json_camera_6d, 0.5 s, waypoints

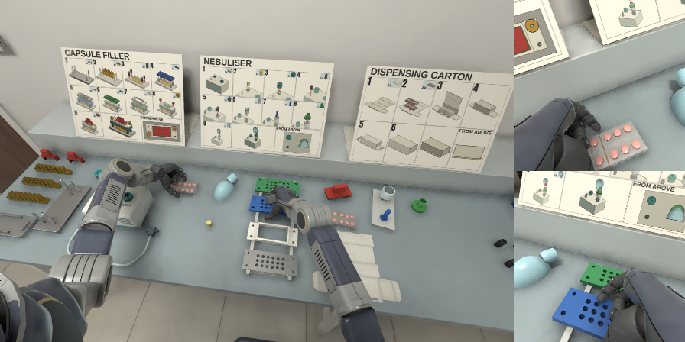R 39 116 796, -49 47 73, 15 -78 60, 38, tips 15 10 125, 17 82 125, 6 43 74, -10 40 66, -21 39 60. L -274 53 875, 40 64 66, -13 75 -65, 39, tips 14 -10 124, 15 -84 125, 6 -43 74, -10 -40 66, -22 -39 59. Base. Camera 1512, 0 -65 -76
{"right": {"position": [0.039, 0.116, 0.796], "rotation": [-0.859, -0.408, -0.310, 0.153, -0.782, 0.605], "gripper": 0.038, "thumb": [0.015, 0.010, 0.125], "index": [0.017, 0.082, 0.125], "middle": [0.006, 0.043, 0.074], "ring": [-0.010, 0.040, 0.066], "little": [-0.021, 0.039, 0.060]}, "left": {"position": [-0.274, 0.053, 0.875], "rotation": [0.907, -0.173, -0.384, -0.132, 0.749, -0.649], "gripper": 0.039, "thumb": [0.014, -0.010, 0.124], "index": [0.015, -0.084, 0.125], "middle": [0.006, -0.043, 0.074], "ring": [-0.010, -0.040, 0.066], "little": [-0.022, -0.039, 0.059]}, "base": [0.000, 0.000, 0.000]}

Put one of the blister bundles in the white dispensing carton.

{"right": {"position": [0.041, 0.103, 0.788], "rotation": [-0.864, -0.415, -0.287, 0.144, -0.747, 0.649], "gripper": 0.040, "thumb": [0.015, 0.010, 0.125], "index": [0.012, 0.085, 0.126], "middle": [0.006, 0.044, 0.074], "ring": [-0.010, 0.040, 0.066], "little": [-0.021, 0.040, 0.059]}, "left": {"position": [-0.274, 0.053, 0.878], "rotation": [0.907, -0.173, -0.384, -0.132, 0.748, -0.650], "gripper": 0.039, "thumb": [0.015, -0.009, 0.124], "index": [0.015, -0.084, 0.125], "middle": [0.006, -0.044, 0.075], "ring": [-0.010, -0.040, 0.067], "little": [-0.021, -0.039, 0.059]}, "base": [0.000, 0.000, 0.000]}
